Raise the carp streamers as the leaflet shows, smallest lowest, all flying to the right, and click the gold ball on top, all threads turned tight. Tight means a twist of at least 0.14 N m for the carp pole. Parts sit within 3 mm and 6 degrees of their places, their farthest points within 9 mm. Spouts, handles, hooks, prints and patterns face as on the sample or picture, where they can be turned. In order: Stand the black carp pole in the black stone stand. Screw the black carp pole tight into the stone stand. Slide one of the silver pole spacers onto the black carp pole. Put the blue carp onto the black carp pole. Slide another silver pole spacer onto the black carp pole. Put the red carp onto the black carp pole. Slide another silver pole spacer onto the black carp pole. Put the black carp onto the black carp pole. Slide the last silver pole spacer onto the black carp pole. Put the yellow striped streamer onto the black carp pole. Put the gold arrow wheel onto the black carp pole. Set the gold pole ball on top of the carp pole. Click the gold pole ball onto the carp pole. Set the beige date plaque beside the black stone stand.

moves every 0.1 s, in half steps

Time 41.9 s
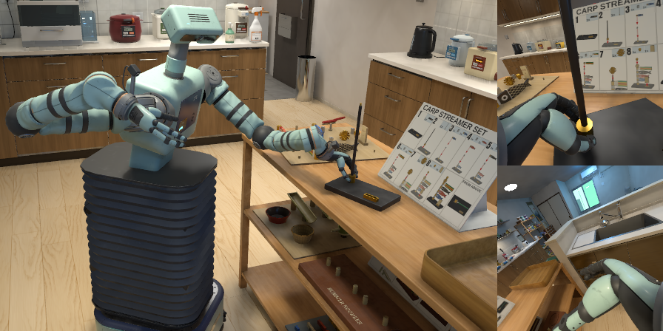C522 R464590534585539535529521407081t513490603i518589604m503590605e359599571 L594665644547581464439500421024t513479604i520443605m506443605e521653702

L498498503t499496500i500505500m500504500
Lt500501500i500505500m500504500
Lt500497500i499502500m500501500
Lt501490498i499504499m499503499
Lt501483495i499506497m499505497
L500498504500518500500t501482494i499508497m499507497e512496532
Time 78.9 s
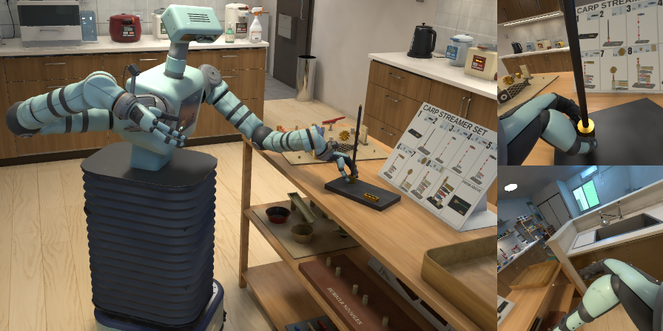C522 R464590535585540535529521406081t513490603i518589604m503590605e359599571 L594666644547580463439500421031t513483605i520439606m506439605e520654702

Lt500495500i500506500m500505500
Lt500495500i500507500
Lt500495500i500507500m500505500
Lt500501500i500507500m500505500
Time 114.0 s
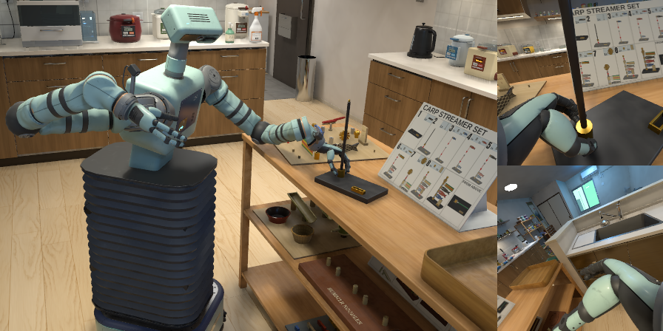C522 R464590534585540535529521407081t513490603i518589604m503590605e359599571 L587666657532580449415500447034t512484605i520438605m505437605e519657728

hold
hold
hold
Lt501494500i500505500m500505500
hold
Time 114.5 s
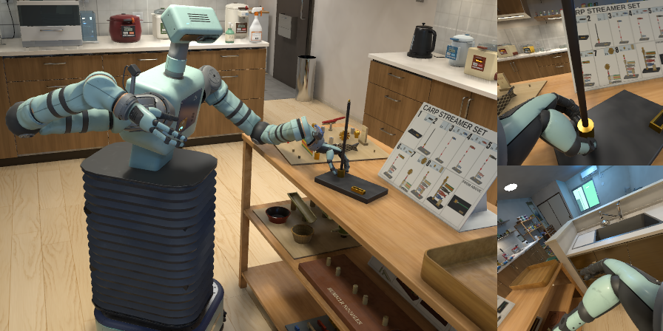C522 R464590534585540535529521407081t513490603i518589604m503590605e359599571 L587666657532580449415500447029t512482605i520440605m505440605e519658728

Li500505500m500505500
Lt500496500i500505500m500505500
Lt500496500i500505500m500505500
Lt500500499i500501500m500501500
Lt501490498i499504499m500504498
Lt502480494i498509497m500509496
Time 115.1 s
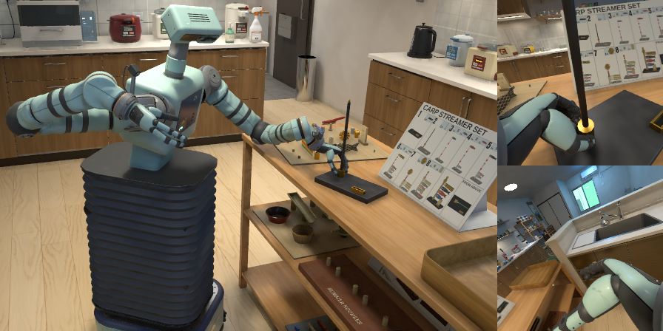C522 R464590534585540535529521407081t513490603i518589604m503590605e359599571 L587666657532580449415500447021t513478604i520444605m505445605e519658728

Lt503473490i498513496m500512495
hold
Lt503474490i498514495m499513495
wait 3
L502496497
L507496488
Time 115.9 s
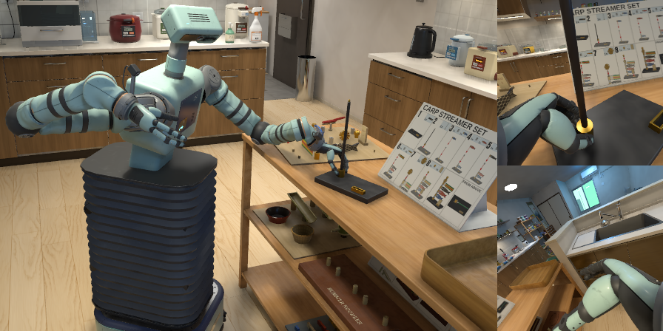C522 R464590535585540535529521407081t513490603i518589604m503590605e359599571 L587666657532580450416500446018t511477604i519446605m504446605e519657728

L511498481
L512498475
L513498473
L513498473t507474490i499508498m500514494
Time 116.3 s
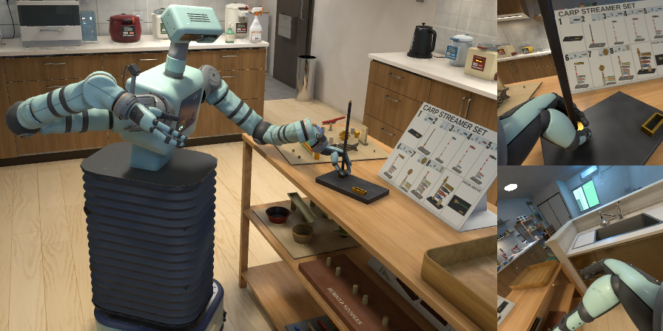C522 R464590535585540535529521406081t513490603i518589604m503590605e359599570 L590666652532580449415500447005t513468602i518454602m505446605e521656723

L510498478t503484493i500505499m500515493
L507496483t502489495i500506498m500508497
L506494485i499508497
L508496482t499511505i501496502m501493505
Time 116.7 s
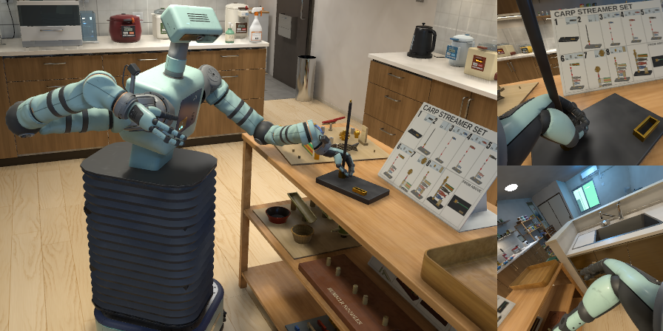C522 R464589535585540535529521406081t513490603i518589604m503590605e359599571 L592666648532579449416500446000t514459600i519454603m505457601e522655720

L507498483t499507505i501499502m501498504
hold
Lt499499502i500503501m500503501
Lt500497500i500504500m500504500
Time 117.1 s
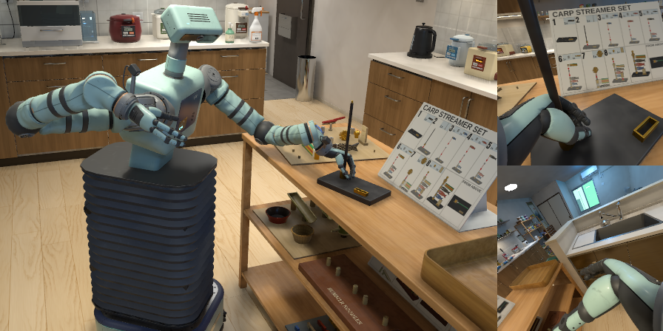C522 R464590535585540535529521406081t513490603i518589604m503590605e359599570 L593666647532579448415500447000t513466605i520453605m506455605e523654718

Lt500497500i500505500m500503500
L499498502500500500500t501492497i499504498m500503498
Lt502482493i498508497m499508496
Lt503474487i497511495m498512493
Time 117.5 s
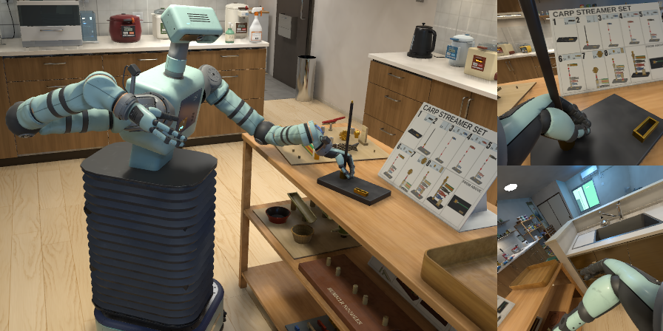C522 R464590534585540535529521406081t513490603i518589604m503590605e359599570 L593666647533579447415499447000t513461604i520457605m506458605e523654719

Lt503475487i497511495m498512493
hold
Lt503480488i496510495m497510494
Lt502490493i498504497m498502497
Lt500511500i500491501m498490501
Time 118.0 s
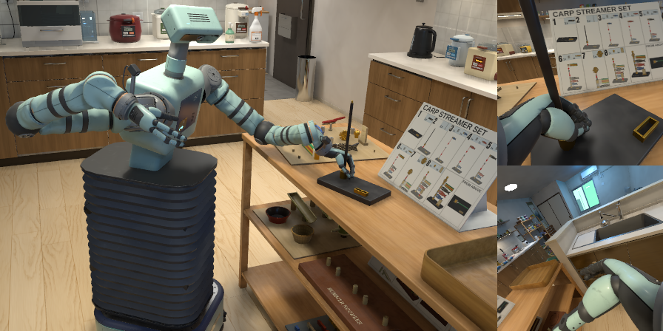C522 R464590534585540535529521407081t513490603i518589604m503590605e359599570 L593666647533579448415499447000t514459602i521456605m506458604e523654719

Lt499525501i501482501m498480502
Lt500526502i501483501m499480502
Lt499518501i500487500
Li499494500
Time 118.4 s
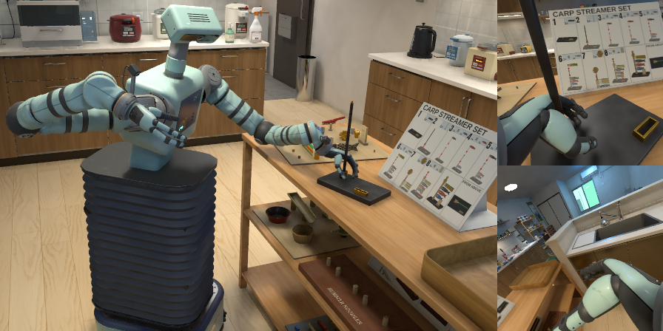C522 R464590534585540535529521407081t513490603i518589604m503590605e359599570 L593666647533579448415499447031t514482604i522439606m504438606e523654719

Lm500498500
Li499500500m501500500
Lt500500501
L497496501t499499501i499501500
L493496508
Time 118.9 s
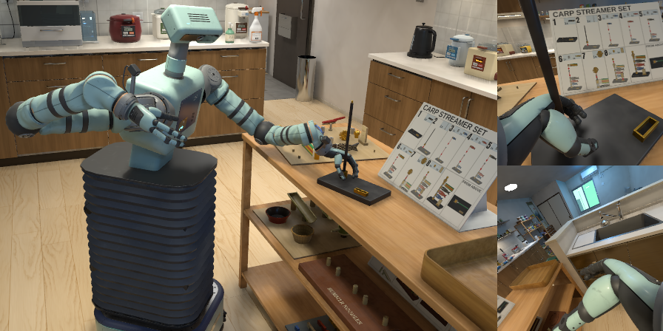C522 R464590534585540535529521407081t513490603i518589604m503590605e359599571 L592666647532579448415499447035t513485604i520437606m505437606e523654719

L490498517502500501500
L486498524
L484496525503500499500
L485496526504500500500
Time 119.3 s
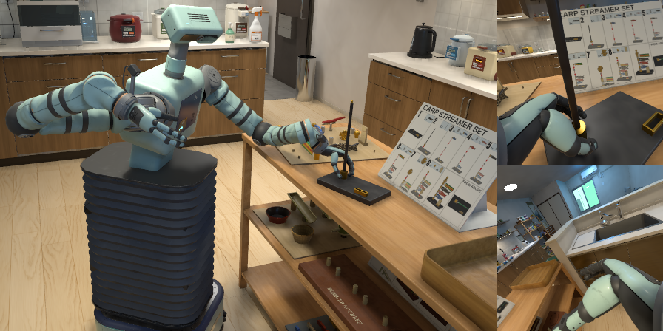C522 R464590534585539535529521407081t513490603i518589604m503590605e359599571 L590666652532580449415500447034t512484605i520437606m505437606e521656722

L490496522
L493498512
L497498505
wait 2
Lt500497500i500504500m500504500
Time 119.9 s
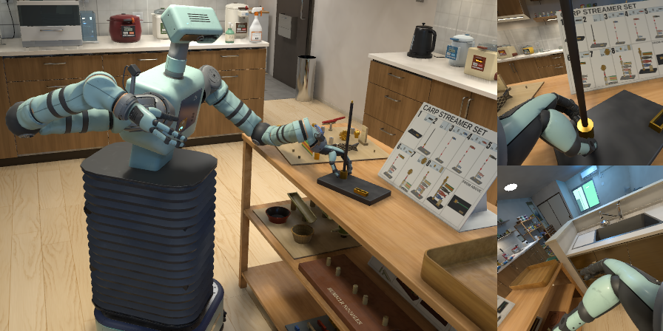C522 R464590534585540535529521407081t513490603i518589604m503590605e359599571 L589666654532580450415500447034t512484605i520437606m505437606e520657724

Lt500495500i500506500m500506500
Lt500495500i500506500m500506500
Lt500495500i500507500m500506500
Lt500495500i500507500m500506500
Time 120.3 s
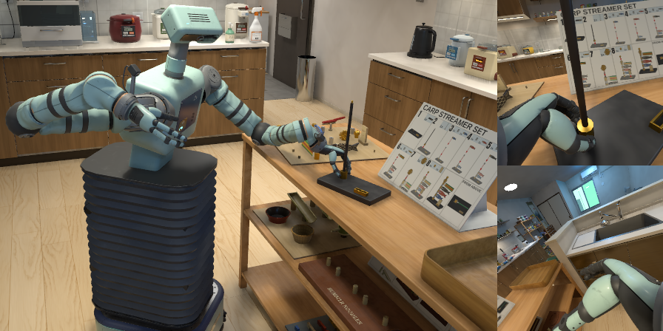C522 R464590534585540535529521407081t513490603i518589604m503590605e359599571 L589666654532580450415500447023t513479605i520444606m505443606e520657724

Lt500495500i500502499m500501499
Lt501487496i499508497m500507496
Lt503474490i497514495m499514494
Lt505465482i497520492m499519491
Lt505466483
Lt505466483i496520492
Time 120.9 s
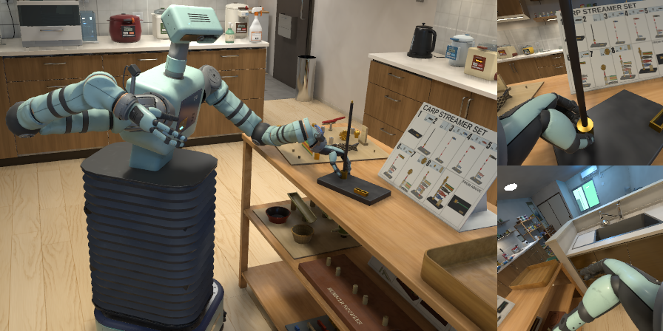C522 R464590534585540535529521407081t513490603i518589604m503590605e359599571 L589666654532580450415501447017t513476604i522446605m505445605e520657724

L498494503500504500500
L498494503500510500500
L500496504500516500500
L500496504497522501500
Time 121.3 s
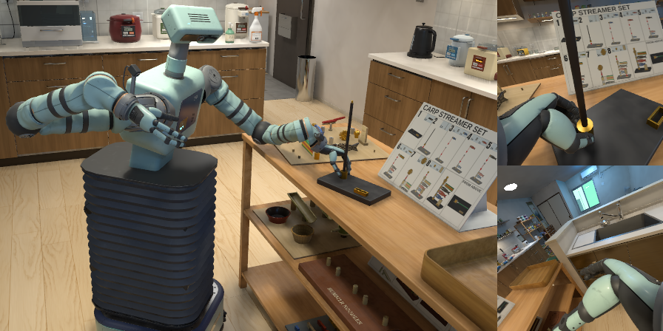C522 R464590534585540535529521407081t513490603i518589604m503590605e359599571 L589666654529581448412501452018t513476604i519445605m505446605e520656727

L500496504497526501500e512480536
L500496504500526500500
L500494504500526500500
L501494503499528502500t501465482m500517493
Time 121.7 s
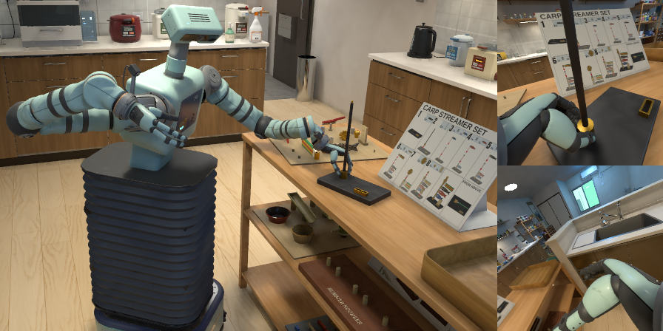C522 R464590534585540535529521407081t513490603i518589604m503590605e359599571 L589666654518581444405501470018t516477605i518446605m504446604e522653734

L501494503499528502500
L499494502497526501500
L500494500497520501500
L498494499499514502500t497464481m499515493
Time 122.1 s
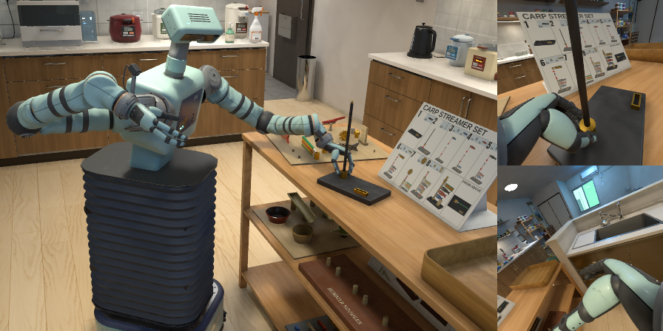C522 R464590535585540535529521406081t513490603i518589604m503590605e359599571 L589666655508580441401500487019t517478605i518446605m505447605e523650738

hold
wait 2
L498498499t499464482
Lt498472488i500517494m501512495
L498498499500502500500t499490498i500505499m501504499
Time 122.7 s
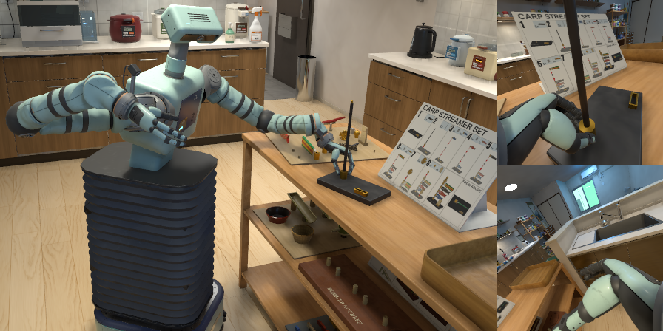C522 R464590535585540535529521406081t513490603i518589604m503590605e359599571 L589666654506580441401500490018t514477604i518445605m504447605e524649739

Lt500501500i500499500m500499500
Lt500501500i499499500m499498500
Lt500501499i499498500m500497500
Lt500501500i499498500m500497500
